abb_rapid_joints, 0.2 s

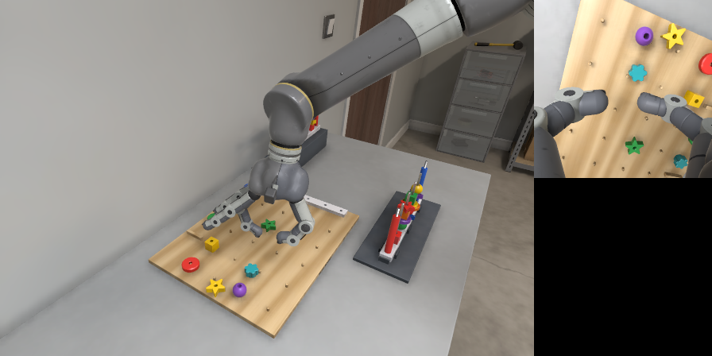R joints 17 49 26 82 -26 57 -20, 716 53 121, 6 19 -98, 98 20 10, 30, tips 0 -28 158, 30 123 159, 0 25 160, -30 125 157. Torso joints 779. Base. Camera 469 536 595, 40 -76 -52, -88 -47 1
MoveAbsJ [16.7,48.9,25.6,82.1,-25.6,57.0,-20.4], vmax, fine, tool0;
g_MoveTo 29.6;
Set_thumb [0.0,-27.7,158.0];
Set_index [30.3,122.5,159.0];
Set_middle [0.0,25.2,160.4];
Set_ring [-30.3,124.5,157.0];
Set_torso [778.9];
Set_base [0.0,0.0,0.0];

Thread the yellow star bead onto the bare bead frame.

MoveAbsJ [15.3,52.0,26.7,77.5,-28.8,60.7,-28.4], vmax, fine, tool0;
g_MoveTo 29.4;
Set_thumb [0.0,-27.6,158.0];
Set_index [30.3,125.8,155.7];
Set_middle [0.0,25.5,160.5];
Set_ring [-30.3,125.3,156.9];
